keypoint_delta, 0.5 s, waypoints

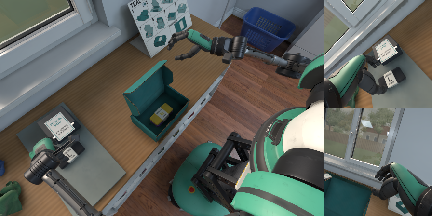R 61 464 479, -74 67 -2, -59 -64 49, 30, tips 15 24 124, 21 69 125, 4 69 125, -13 70 122, -28 72 109. L -378 666 149, -4 100 4, 75 5 -66, 67, tips 15 -6 125, 23 -88 125, 6 -88 125, -10 -40 66, -22 -39 60. Base. Camera 1545, 3 89 46, 100 -3 0

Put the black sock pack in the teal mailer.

R500500500497497502502503498t500500500i500499500m500499500r500499500l501500500 L496575493503501498496501504t500500500i501500500m500499500r500500500l500500500 B500500500
